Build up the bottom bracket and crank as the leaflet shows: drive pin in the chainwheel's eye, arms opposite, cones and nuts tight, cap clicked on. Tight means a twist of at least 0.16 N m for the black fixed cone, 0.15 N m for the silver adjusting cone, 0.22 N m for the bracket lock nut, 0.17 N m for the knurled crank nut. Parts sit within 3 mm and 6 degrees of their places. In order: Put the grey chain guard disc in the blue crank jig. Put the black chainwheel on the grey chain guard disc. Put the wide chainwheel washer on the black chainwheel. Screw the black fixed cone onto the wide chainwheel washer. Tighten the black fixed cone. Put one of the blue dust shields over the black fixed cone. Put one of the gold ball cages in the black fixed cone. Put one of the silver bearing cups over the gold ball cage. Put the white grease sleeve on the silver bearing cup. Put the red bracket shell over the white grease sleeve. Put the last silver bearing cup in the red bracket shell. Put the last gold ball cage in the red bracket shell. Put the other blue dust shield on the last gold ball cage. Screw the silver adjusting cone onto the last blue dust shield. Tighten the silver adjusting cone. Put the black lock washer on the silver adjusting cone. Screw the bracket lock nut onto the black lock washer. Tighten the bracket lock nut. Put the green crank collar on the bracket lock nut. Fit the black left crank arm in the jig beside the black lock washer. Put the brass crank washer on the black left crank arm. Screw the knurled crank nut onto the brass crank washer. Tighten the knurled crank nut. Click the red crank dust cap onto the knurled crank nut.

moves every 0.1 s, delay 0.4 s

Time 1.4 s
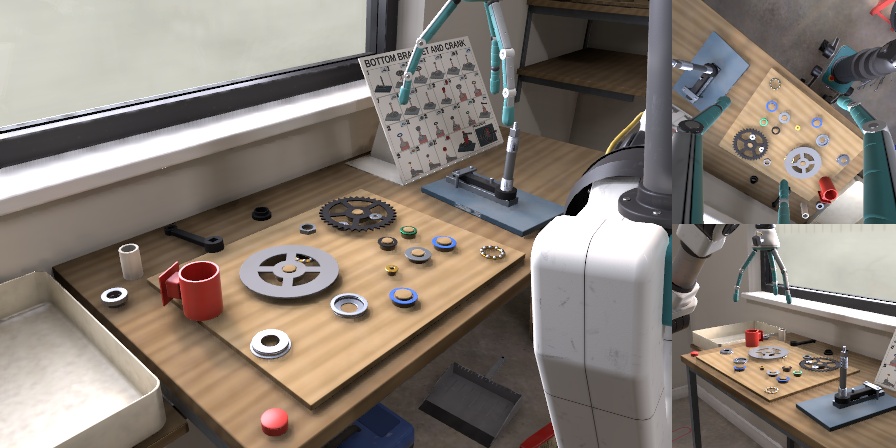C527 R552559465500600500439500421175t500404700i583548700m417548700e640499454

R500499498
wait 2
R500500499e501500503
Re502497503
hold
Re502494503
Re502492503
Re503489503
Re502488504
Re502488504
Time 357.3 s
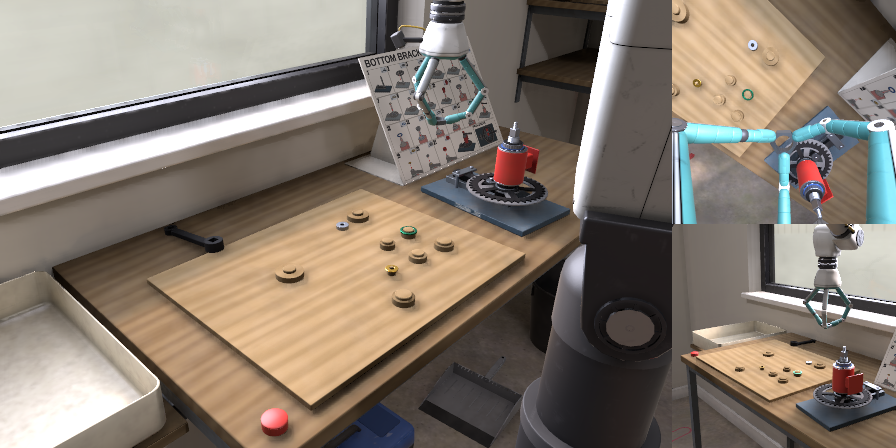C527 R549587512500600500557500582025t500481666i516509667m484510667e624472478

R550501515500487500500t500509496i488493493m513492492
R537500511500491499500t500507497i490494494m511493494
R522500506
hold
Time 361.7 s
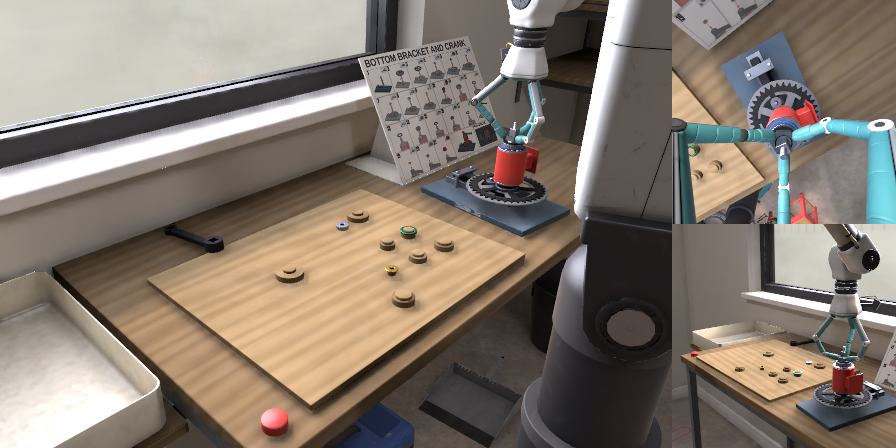C527 R590600524500600500591500459025t500481667i516509666m484509667e628462473

R500497499500572500500
R500497499500572500500e485494506
R500497499500573500500
R500497499500573500500
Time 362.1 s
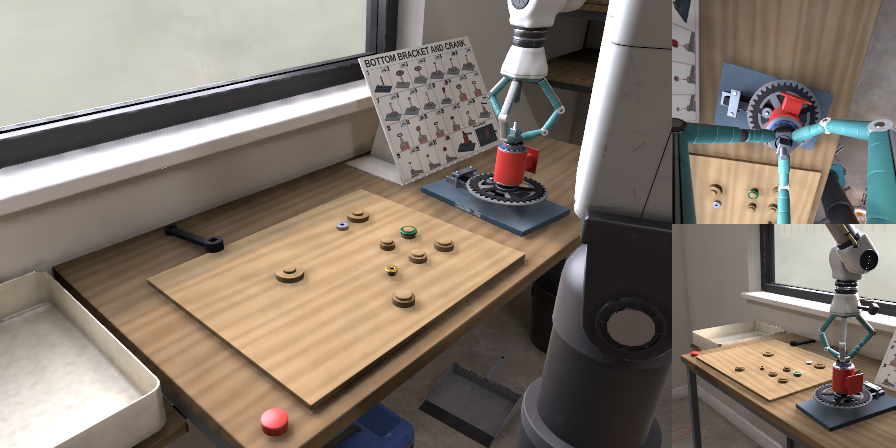C527 R590600524500600500531500405025t500481667i516509666m484510667e624459474

R500497499500573500500
R500497499500572500500e482495506
R500497499500572500500
R500497499500572500500
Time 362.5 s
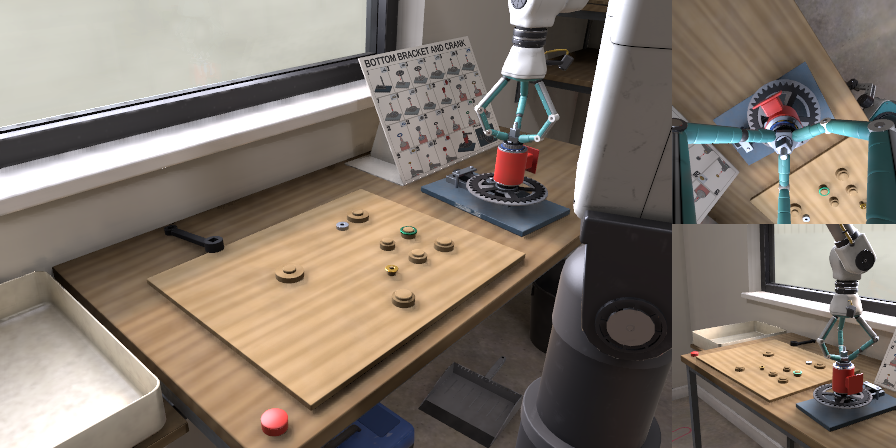C527 R590600524500600500452500412025t500481667i516509667m484510667e619455476

R501497499500572500500
R500497499500572500500
R501497499500568500500
R501497499500549500500
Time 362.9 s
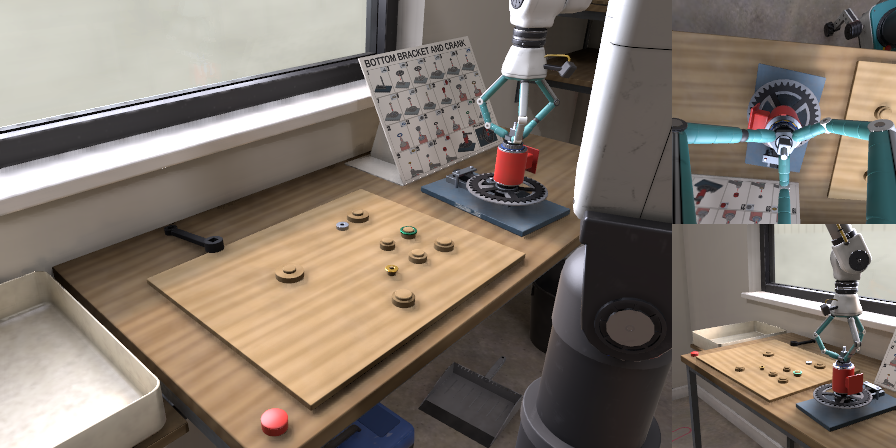C527 R590600524500600500403500476025t500481667i516509667m484510667e612451477

R501497499500527500500
hold
hold
hold
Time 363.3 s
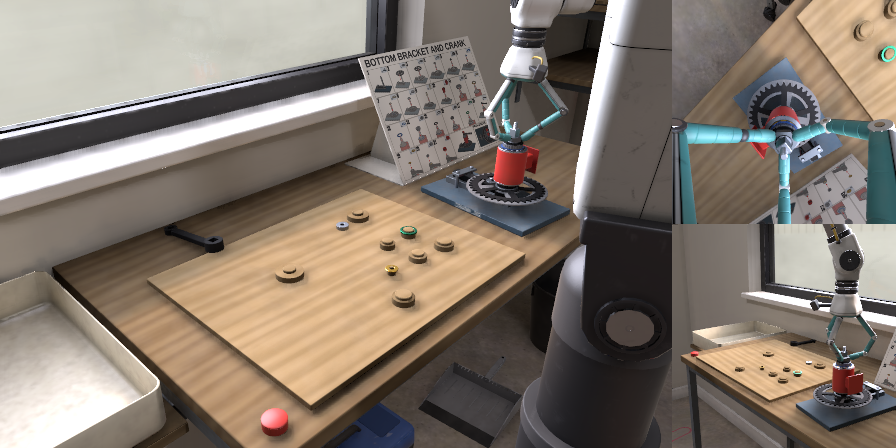C527 R590600524500600500415500553025t500481667i517509667m484510667e604448479

hold
R500498498t500512494i484493491m514490491
hold
hold
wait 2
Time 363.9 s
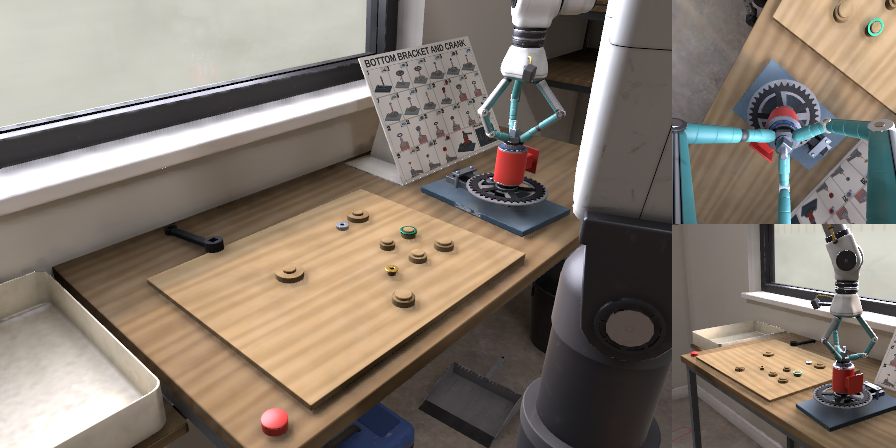C527 R590600524500600500424500565025t500481667i517509667m484509667e601447479

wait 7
R501498499500499500500t500509495i487494493m512492493
R501498499500497500500t500504498i495498498m505497498
R501498499500490500500t500499500i500500501m500500501
R501498499500481500500t500499500i501500500m499501500
R500498499500464500500t500498500i501500500m499501500
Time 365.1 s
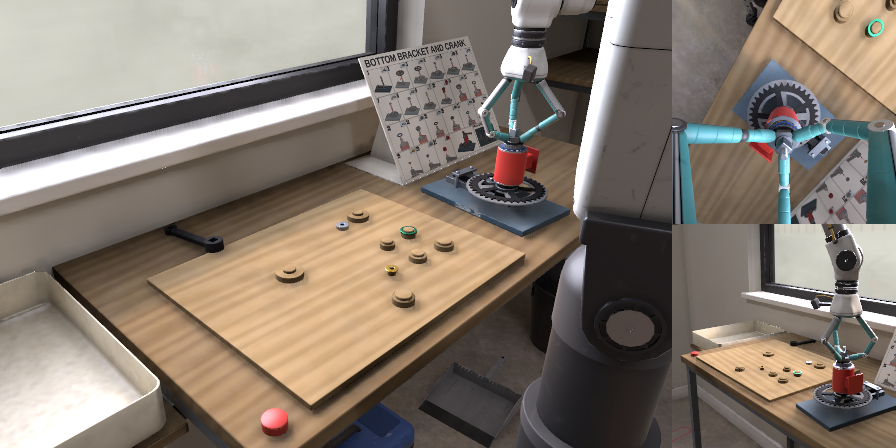C527 R590600524500600500424500565025t500481667i516509667m484509667e601447479

R500498498500449500500t500498500i502500499m498501499
R500499498500438500500t500495500i504502499m495503500
R501499498500434500500t500495500i505502500m495503500
R500499498500432500500t500496500i505502500
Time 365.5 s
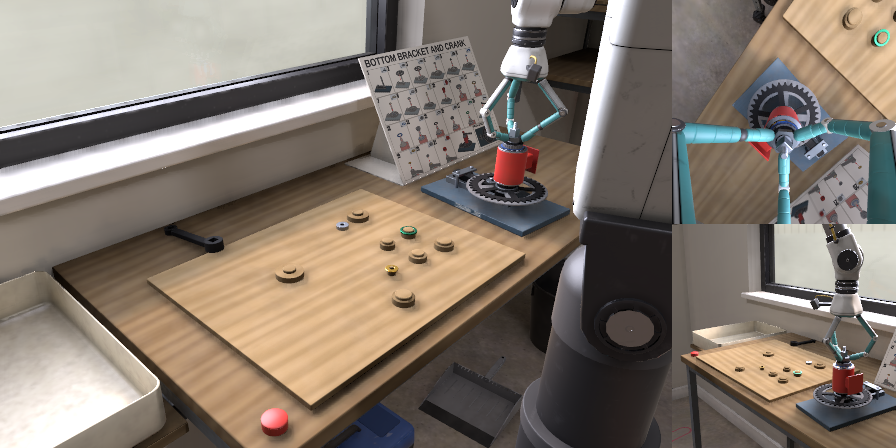C527 R590600524500600500416500554028t500479667i518511668m482510668e602448479

R500499499500432500500t500499500i502501500
R500499498500432500500
R500499499500432500500t500501500i499500500e524519497
R500498499500432500500m501500500
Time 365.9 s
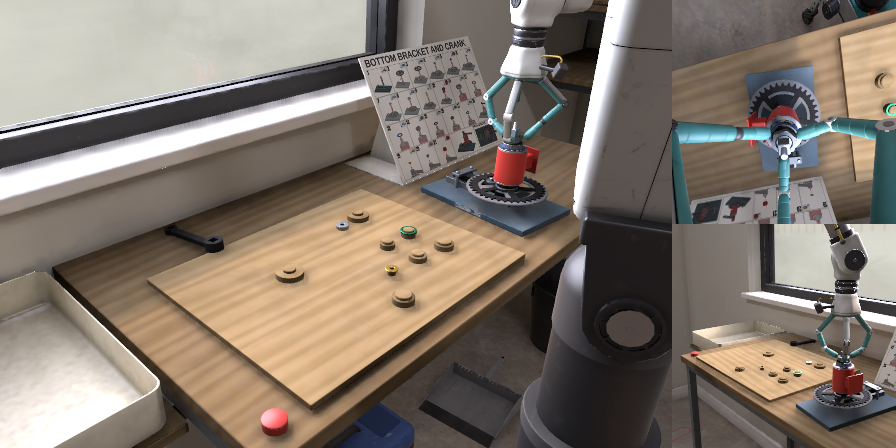C527 R590600524500600500401500488040t500473667i522513667m477513667e608450478

R500498499501432500500
R500498498501432500500
R499499498500432500500
R499499498500432499500
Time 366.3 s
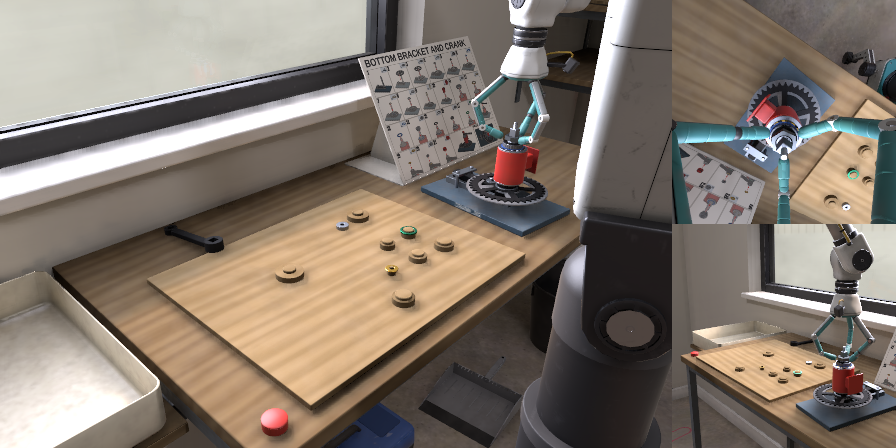C527 R590600524500600500438500422041t500473667i523514667m477513668e615453476

R499499499500432499500
R500499499500432500500
R500498499500432500500
R500498499500432500500
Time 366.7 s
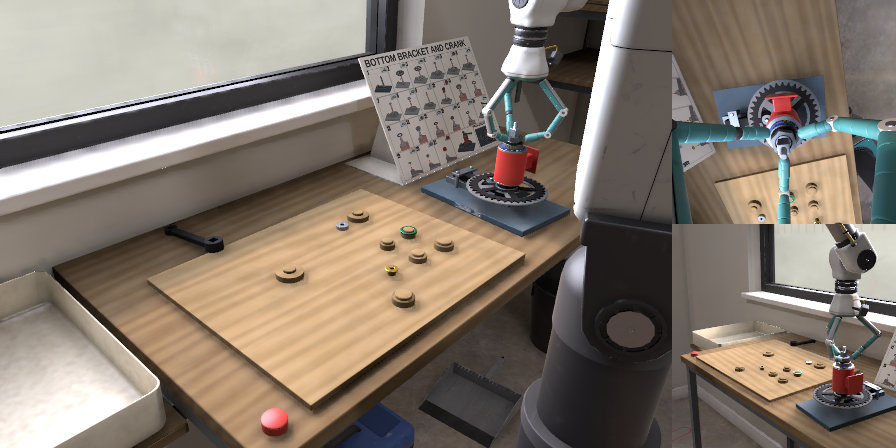C527 R590599524500600500501500400040t500474667i523513667m477513668e622457475

R500498498500432500500e513517498
R499499498500432500500
R500499498500432500500
R500499499500432500500
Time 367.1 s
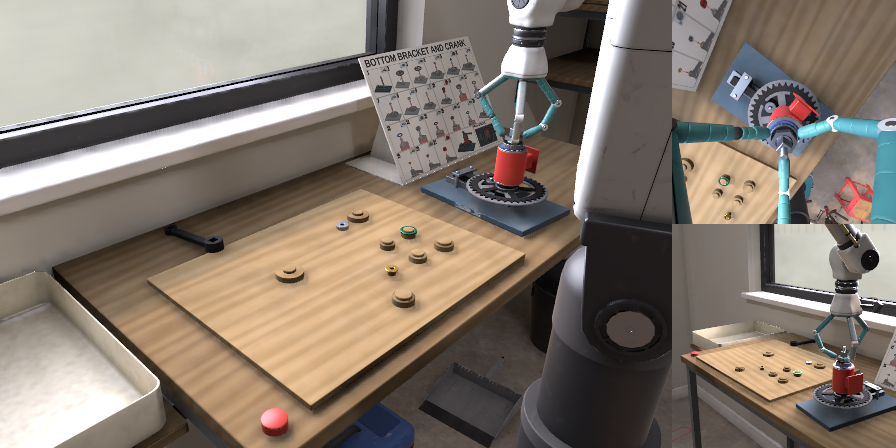C527 R590600524500600500577500437040t500474667i523513667m477513668e626461473

R500499499500432500500
R499498499500432500500
R499499498500432500500e509516498
R499499498500431500500
